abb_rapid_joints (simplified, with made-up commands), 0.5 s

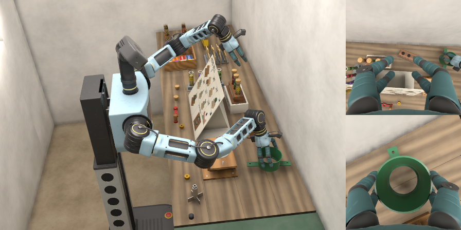R joints 72 15 -71 63 -131 87 -21, 639 -124 886, 31 -15 -94, -43 -90 0, 101, tips 19 -58 131, 19 59 132, -19 59 132, -19 -59 132. L joints 102 42 -63 89 -105 105 -46, 569 228 1203, 50 2 -87, 5 -100 0, 39, tips 19 27 131, 19 -28 131, -19 -27 131, -19 27 131. Torso joints 672. Base. Camera 211 -1458 2175, 1 80 -60, 99 -7 -8
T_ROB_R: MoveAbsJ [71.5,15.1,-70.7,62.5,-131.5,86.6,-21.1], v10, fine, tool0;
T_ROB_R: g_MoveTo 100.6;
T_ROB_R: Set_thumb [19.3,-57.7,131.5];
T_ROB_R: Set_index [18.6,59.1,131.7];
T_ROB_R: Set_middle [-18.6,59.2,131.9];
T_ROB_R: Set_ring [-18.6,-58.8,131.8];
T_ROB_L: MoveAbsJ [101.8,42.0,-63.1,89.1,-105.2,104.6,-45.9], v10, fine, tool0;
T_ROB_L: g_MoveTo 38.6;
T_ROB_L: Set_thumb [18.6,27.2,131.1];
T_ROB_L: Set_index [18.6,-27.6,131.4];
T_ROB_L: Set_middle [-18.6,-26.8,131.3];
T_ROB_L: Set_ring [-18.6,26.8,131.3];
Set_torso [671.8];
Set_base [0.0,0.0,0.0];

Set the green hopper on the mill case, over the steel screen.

T_ROB_R: MoveAbsJ [71.1,15.0,-69.2,62.8,-132.4,87.5,-21.6], v20, fine, tool0;
T_ROB_R: g_MoveTo 85.7;
T_ROB_R: Set_thumb [18.7,-40.5,134.1];
T_ROB_R: Set_index [18.6,31.1,134.9];
T_ROB_R: Set_middle [-18.6,32.6,135.8];
T_ROB_R: Set_ring [-18.6,-32.5,135.5];
T_ROB_L: MoveAbsJ [101.6,42.0,-62.7,89.0,-105.4,105.0,-46.1], v10, fine, tool0;
T_ROB_L: Set_thumb [18.6,27.1,130.6];
T_ROB_L: Set_index [18.6,-28.0,131.3];
Set_torso [684.3];
Set_base [-0.2,-0.3,0.0];
